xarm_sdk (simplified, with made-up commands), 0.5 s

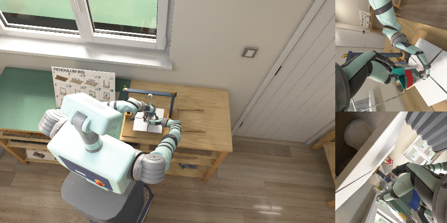R 486 2 118, 56 82 -15, -83 56 -1, 63, tips 15 0 105, 20 75 106, 5 76 106. L 470 -4 210, 45 25 -86, -41 91 5, 11, tips 12 -27 104, 20 -51 105, 5 -51 105. Base. Camera -264 -364 1486, 51 16 -84, 41 -91 7
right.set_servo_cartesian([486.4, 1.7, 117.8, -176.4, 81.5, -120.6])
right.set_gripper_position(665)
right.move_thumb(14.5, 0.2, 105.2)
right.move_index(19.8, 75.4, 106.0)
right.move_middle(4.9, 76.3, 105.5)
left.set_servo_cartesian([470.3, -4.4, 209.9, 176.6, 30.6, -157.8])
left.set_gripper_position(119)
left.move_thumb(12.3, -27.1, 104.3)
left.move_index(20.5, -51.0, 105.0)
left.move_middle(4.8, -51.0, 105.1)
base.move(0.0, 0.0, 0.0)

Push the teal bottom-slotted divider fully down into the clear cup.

right.set_servo_cartesian([486.4, 1.9, 118.0, -176.6, 81.5, -120.7])
right.set_gripper_position(505)
right.move_thumb(13.5, 28.2, 103.2)
right.move_index(18.8, 60.4, 105.0)
right.move_middle(4.7, 61.1, 103.4)
left.set_servo_cartesian([486.4, 2.2, 215.0, 179.4, 31.1, -160.8])
left.set_gripper_position(113)
left.move_thumb(13.2, -27.5, 104.3)
left.move_index(20.4, -51.3, 104.5)
left.move_middle(5.8, -51.0, 105.1)
base.move(0.0, -0.1, 0.0)
